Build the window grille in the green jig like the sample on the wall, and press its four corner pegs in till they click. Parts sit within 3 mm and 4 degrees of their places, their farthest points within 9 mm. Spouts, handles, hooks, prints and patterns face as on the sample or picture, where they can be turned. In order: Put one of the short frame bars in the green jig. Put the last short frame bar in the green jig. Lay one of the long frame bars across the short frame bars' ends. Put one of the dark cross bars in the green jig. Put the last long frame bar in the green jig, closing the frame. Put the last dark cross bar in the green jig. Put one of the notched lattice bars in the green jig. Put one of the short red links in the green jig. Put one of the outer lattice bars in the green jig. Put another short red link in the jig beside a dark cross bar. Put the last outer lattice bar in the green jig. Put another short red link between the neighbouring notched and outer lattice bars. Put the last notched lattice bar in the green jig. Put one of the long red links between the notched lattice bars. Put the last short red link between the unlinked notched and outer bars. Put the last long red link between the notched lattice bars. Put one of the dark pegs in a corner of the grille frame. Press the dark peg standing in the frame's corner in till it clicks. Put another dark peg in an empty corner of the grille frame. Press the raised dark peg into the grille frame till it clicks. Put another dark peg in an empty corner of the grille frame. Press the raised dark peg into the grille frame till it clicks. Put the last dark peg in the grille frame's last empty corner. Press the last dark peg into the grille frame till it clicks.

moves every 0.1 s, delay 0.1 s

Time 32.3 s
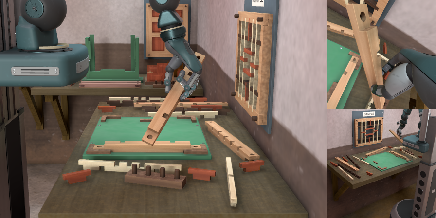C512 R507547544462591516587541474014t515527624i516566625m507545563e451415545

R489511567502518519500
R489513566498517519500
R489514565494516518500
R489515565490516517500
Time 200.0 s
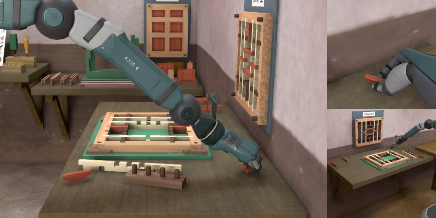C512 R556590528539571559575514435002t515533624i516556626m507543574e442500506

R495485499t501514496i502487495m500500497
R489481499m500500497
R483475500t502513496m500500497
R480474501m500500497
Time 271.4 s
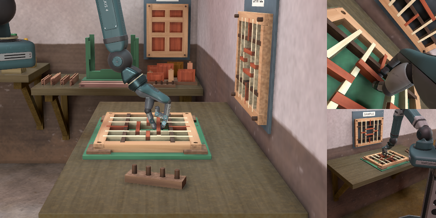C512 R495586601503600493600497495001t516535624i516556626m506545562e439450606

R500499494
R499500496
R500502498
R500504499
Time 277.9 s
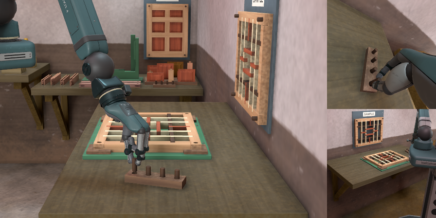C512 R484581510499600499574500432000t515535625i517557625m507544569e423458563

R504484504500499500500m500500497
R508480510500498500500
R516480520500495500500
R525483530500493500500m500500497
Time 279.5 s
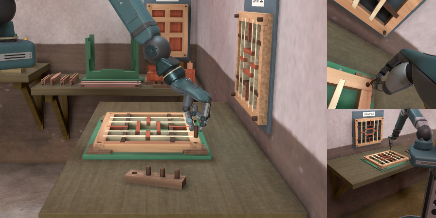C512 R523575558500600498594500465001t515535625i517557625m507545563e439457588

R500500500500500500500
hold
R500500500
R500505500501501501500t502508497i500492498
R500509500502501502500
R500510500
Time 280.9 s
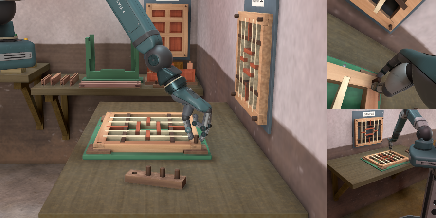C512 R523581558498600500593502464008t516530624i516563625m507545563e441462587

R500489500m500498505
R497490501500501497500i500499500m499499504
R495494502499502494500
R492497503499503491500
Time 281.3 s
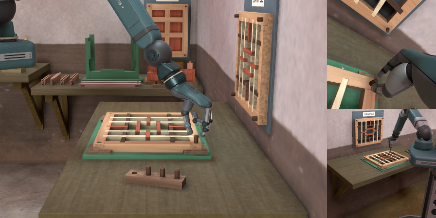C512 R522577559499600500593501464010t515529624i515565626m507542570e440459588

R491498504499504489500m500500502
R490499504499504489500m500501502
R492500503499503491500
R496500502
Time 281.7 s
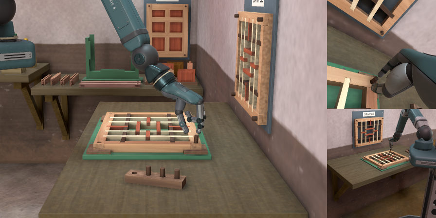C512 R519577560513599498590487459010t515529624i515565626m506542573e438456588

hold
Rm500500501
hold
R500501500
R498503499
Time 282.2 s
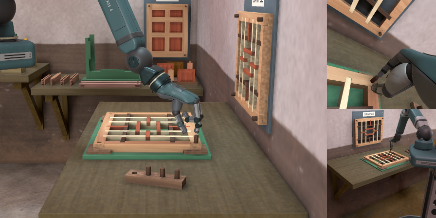C512 R518577560517598497589483458010t515529624i515565626m506543574e438455588

R497505499
R497507499
R498508500
R498510501
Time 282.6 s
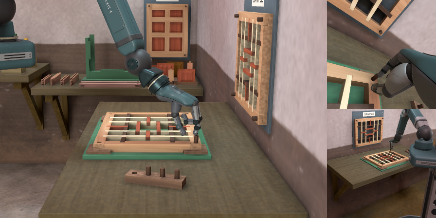C512 R518578560517598497589483458010t515529624i515565626m506543574e439456588

R497514501
R497516501
R497516501
R497517501501500502500i500499500
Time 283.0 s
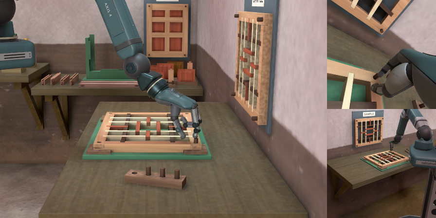C512 R517580560519598496589481458010t515529624i515565625m506543574e439458587

hold
R498512500i500498500
R499505500
R500496499
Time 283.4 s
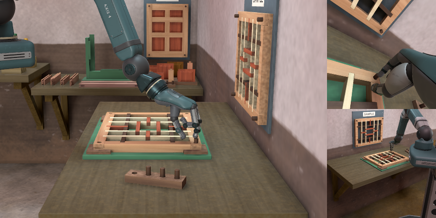C512 R517580560521598496588480458010t515529624i515566625m506543575e440459587

R501488499i500497500
R501487499i500499500
hold
Ri500501500
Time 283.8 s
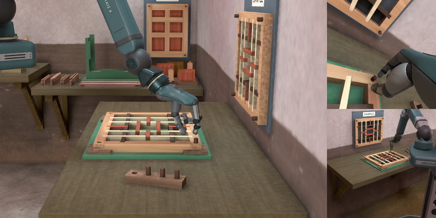C512 R517577560518598497589483458009t515529624i515564625m506543574e438456588

hold
R499500499
R497498494500501500500
R493496485500503501500
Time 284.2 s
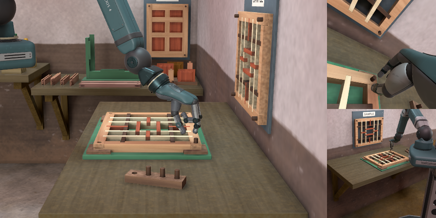C512 R517577560517598497589483458010t515529624i515564625m506543574e438455588

R486494470500505503500
R479494457500507505500
R473495445501509506500
R470497438501510506500
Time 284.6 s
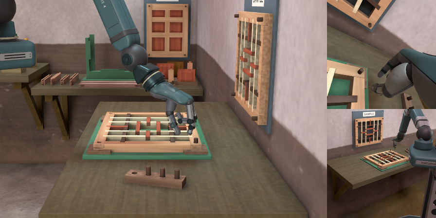C512 R512575549514599496587486452010t515529624i515564625m506543574e435453583

R468500435501510506500
R468503435501509507500
R471506442502508506500
R476509452502507505500
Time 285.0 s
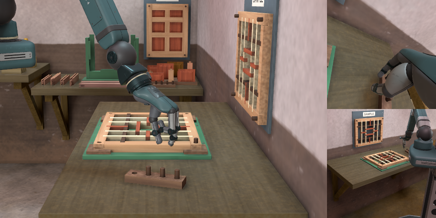C512 R500575523504600497580495440010t515529624i515564625m506543574e428455571

R484509467501505503500
R490508481
R495505491
hold
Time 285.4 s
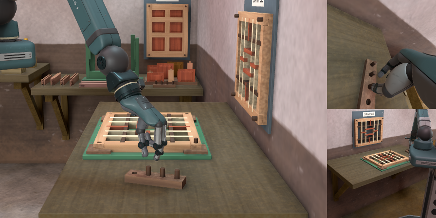C512 R493578509499600499576500434010t515529624i515564625m506543574e426459564

R499500499500500500500
hold
R500500500
R500506500
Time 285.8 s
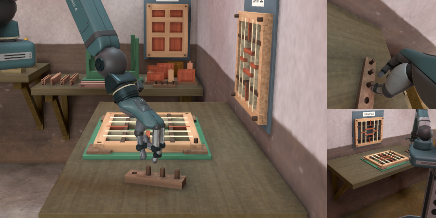C512 R492579508499600499575500434010t515529624i515564625m506543574e426460564

R500512501
R500514501
R500513500t500505500i500495500
R499509500
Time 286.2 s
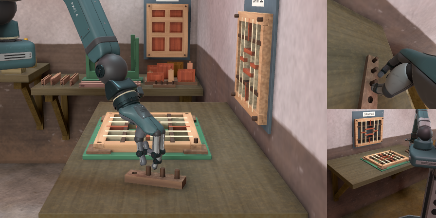C512 R492583508499600499575500434010t515529624i515564625m506543574e426463563

R499506500t500505500i500495500
R500503500t500505500i501494500
Rt500504500i501495500
Rt500501499i500498499
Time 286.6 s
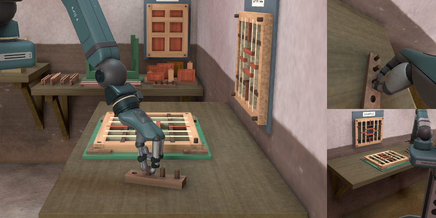C512 R492586508499600499575500434001t515535625i516559626m506543574e427465562

R500499500t501505498i501495498m500500498
R500497500t501508497i501493497m500500497
R500493500m500500497
R500490500i501493498m500500497
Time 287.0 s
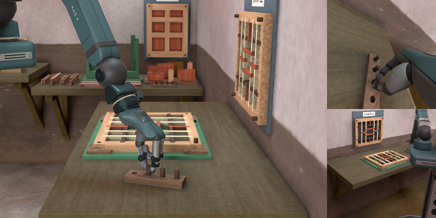C512 R492585508499600499575500434000t515535624i516557625m506543572e427465562

R500488500m500500497
R500487500m500500497
R500486502m500500497
R501483508500499500500
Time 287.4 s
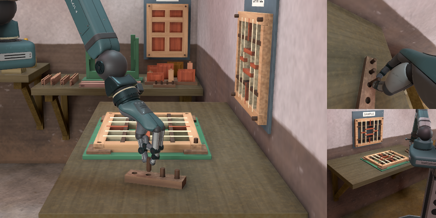C512 R492580508499600499575500434000t515535624i516558626m506544569e426461563

R503480516500498500500m500500497
R506481531500495500500
R510484544500493500500m500500497
R513489557500491500500
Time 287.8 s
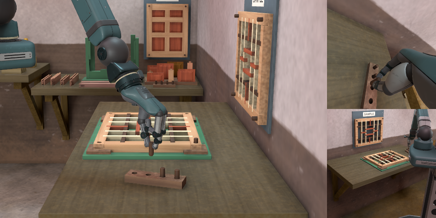C512 R494572517499600498579500438000t515536624i516558626m506544566e425454568

R514494564501489500500
R514496568501488501500m500501498
R515496569500487501500
R516496569500487500500
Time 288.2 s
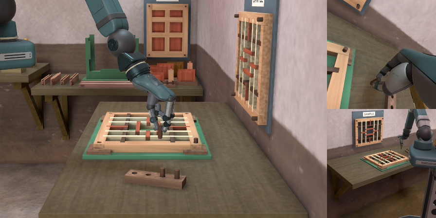C512 R499569543499600498587500451000t515536624i516558626m506544564e427446579

R516498570501487500500
R516499570501487500500
R515500570501487500500
R515500570501487500500
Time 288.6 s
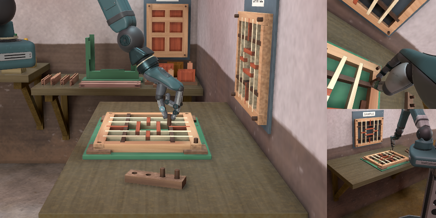C512 R505568571499600498595500469001t515536624i516558626m506545563e430442592

R515500570500486500500
R516501571500486500500
R516503571501486500500
R515504570501487500500
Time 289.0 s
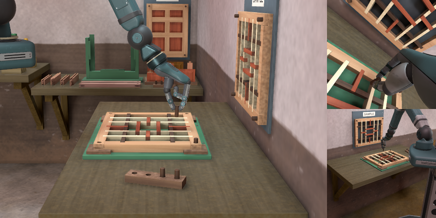C512 R510569599500600498599500488001t515536624i516558626m506545563e434442605

R514504570500487500500
R514504570500487500500
R514506568500487500500
R512508560500489499500
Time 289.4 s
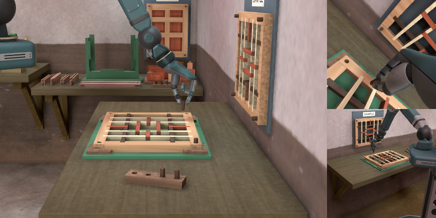C512 R516570627500600498600501508001t515536624i516558626m506545563e437445618

R509509548501492499500
R506509532501495500500
R504507518500497500500
R501505508
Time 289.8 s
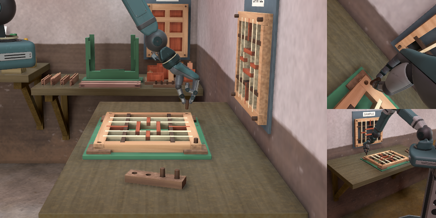C512 R519574644500600498598501518001t515536624i516558626m506545563e440450627

R500501503
hold
hold
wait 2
R499504500501501499500
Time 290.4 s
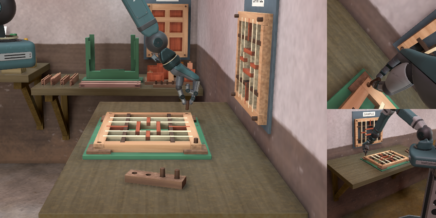C512 R520575645500600498598500519001t515536624i516558626m506545563e440451628

R499509500502503498500
R499511500502502499500
R499510500t502505499i501494498
R500509500t500502500i500498500
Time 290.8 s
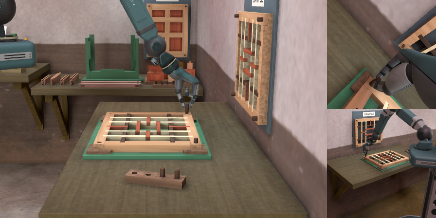C512 R519578646502600500599498517001t515536624i516558626m506545563e441453629

R500509500t500499500i500501500
Rt500497500i500503500
Rt500495500i500505500
R500498500t500494500i499506500m500499505
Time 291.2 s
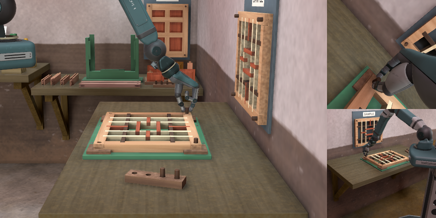C512 R519581646502600500599498517004t515533624i516560626m506545563e443455629

R500497500t500497500m500499504
R500493500m500499508
R499489500
R497490499501501498500m500501504
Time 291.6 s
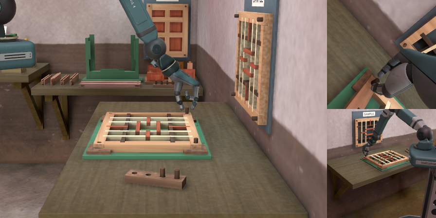C512 R519579646502600500599498517010t515529624i515565626m507543569e442454629

R495494499502502495500i500499499m500500502
R492497499503503493500m500500502
R490499499504503492500
R491500499504503493500m500500502
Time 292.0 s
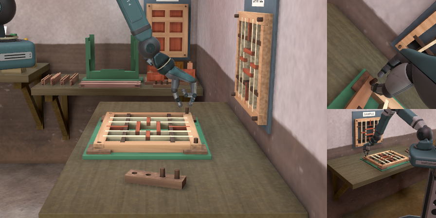C512 R517577645509600504599491514010t515529624i515564625m507543573e440451628

R493501499503502494500
R496501499502501496500
hold
hold
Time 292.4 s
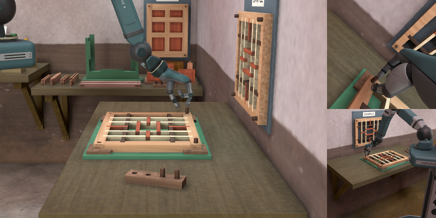C512 R515577645517598507598483511010t515529624i515564625m507543574e440451628

R499502498
R498505497
R498507498500500500500
R498508499
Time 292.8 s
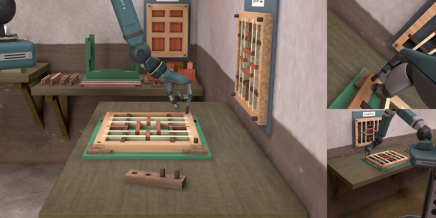C512 R514578644517598507598483510010t515529624i515564625m507543574e440452628

R498510499
R497513499
R497515499i500499501
R498516500
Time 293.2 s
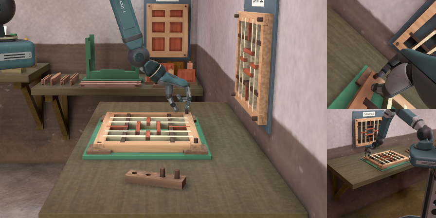C512 R514580644518598507598481510010t515529624i515565625m507543574e442454628

R497516500
hold
R499511499
R500505499i500497500
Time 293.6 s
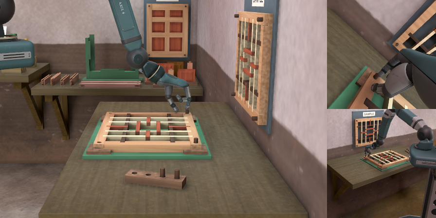C512 R514580644520598508597479510010t515529624i515566626m507543574e442455628

R501496500
R501488500
R501488500
R500494499i500501500
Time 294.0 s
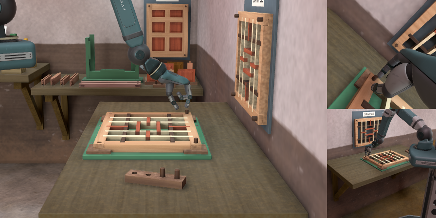C512 R514577644517598507598482510009t515529624i515563626m507543574e441452628

hold
hold
R499498494500501501500
R498496485500503501500
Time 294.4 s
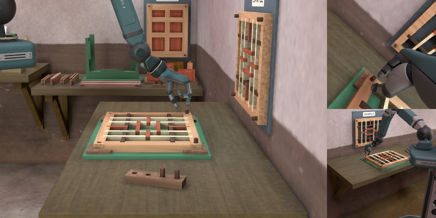C512 R514577644517598507598483510010t515529624i515564626m507543574e440451628

R497495469500506501500
R495495456500509501500
R494495443500511502500
R493495435500513503500
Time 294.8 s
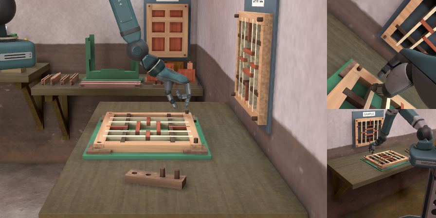C512 R513575630516599506599484500010t515529624i515564626m507543574e439448622

R493496431500514503500
R493496430500514502500
R493497430500514502500
R492497430500514503500
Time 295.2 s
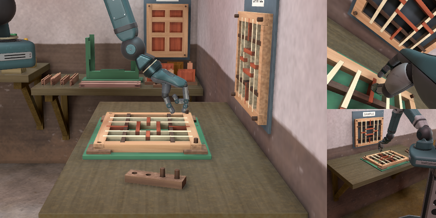C512 R510573602513599503597488481010t515529624i515564626m507543574e437445609

R492498429500514503500
R492499429500513502500
R492500429500513502500
R492501430500513502500
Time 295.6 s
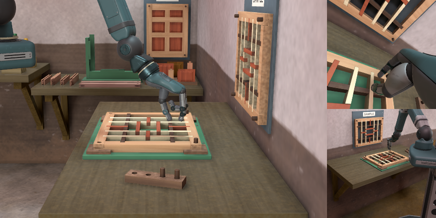C512 R507572574510599502592491462010t515529624i515564626m507543574e434445596

R492502429501513502500
R491503429501512502500
R491504430501512502500
R491504430501511502500
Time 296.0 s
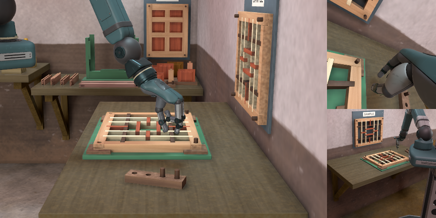C512 R505573545507600502584495446010t515529624i515564626m507543574e432449583

R491504430501511502500
R492505432501510502500
R492507440501509501500
R493508451500507501500
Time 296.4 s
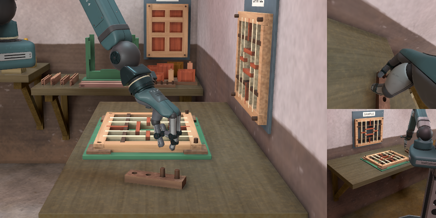C512 R502576518504600503575499434010t515529624i515564626m507543574e429457570

R495508468500504501500
R497507482500502500500
R499504492
hold
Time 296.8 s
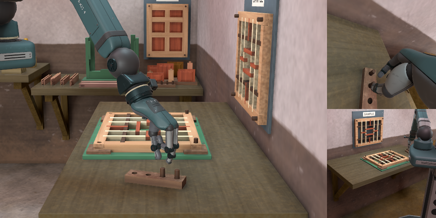C512 R501579506503600504571500429010t515529624i515564626m507543574e428465564

R499499499
hold
R500500500500500500500
R500500500
R500503500
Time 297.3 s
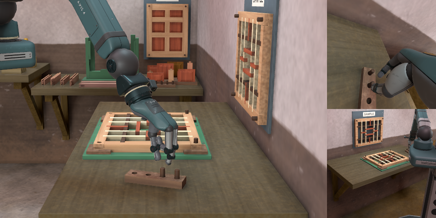C512 R500579505503600503571500429010t515529624i515564626m507543574e428465563

R500509500
R500514500
R500514500
R500511500t500505500i501494500
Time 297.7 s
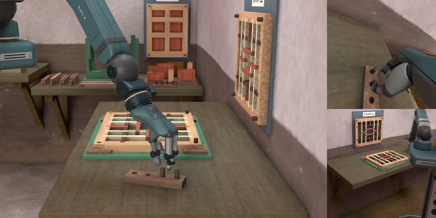C512 R501583505503600503571500429010t515529624i515564626m507543574e429468563

R499507500
R499504500i501494500
R500502500t500504500i501494500
Rt500504500i501494500
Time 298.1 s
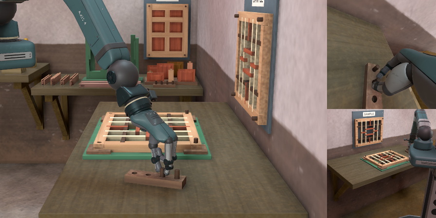C512 R500585505503600503571500429003t515534624i516559626m507543574e429470562

Rt500502499i500496498
R500498500t501506498i501493497m500500497
R500495500t501508497i501493496
R500491500t501509497i501492497m500500497
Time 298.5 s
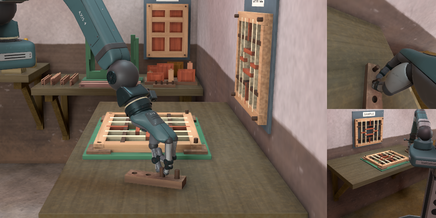C512 R500585505503600503571500429001t515534624i516556625m507543573e429470562

R500489500m500500497
R500488500i501492498m500500497
R500488500t500507498m500500497
R500485504
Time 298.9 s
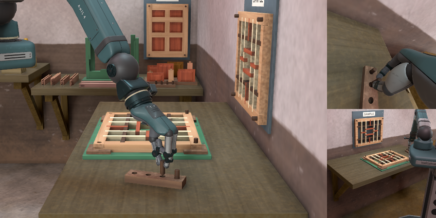C512 R501581505503600503571500429000t515535624i516557626m507544569e429467563

R499481510500499500500m500500497
R499479521500497500500
R499482535500495500500
R499487550500493500500t501507498m500500497
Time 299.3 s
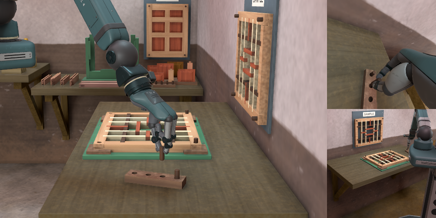C512 R500573511503600503573500431000t515535624i516557626m507544566e427460566

R499494560500492500500
R499499562501491500500
R500503559501491501500m500501498
R500503548501493501500
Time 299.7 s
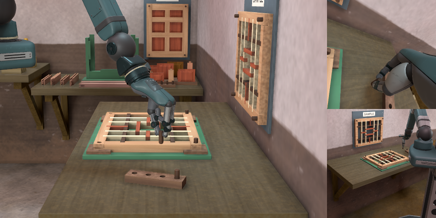C512 R499571535503600503580499440000t515535624i516557626m507544564e427449576

R501503534501495500500
R501502520500497500500
R501501509
R501500503
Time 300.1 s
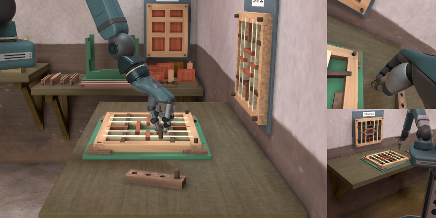C512 R499572547503600504584500446001t515535624i516557626m507545562e429446582

hold
hold
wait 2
R500500500500500500500 B491500505
B476500514
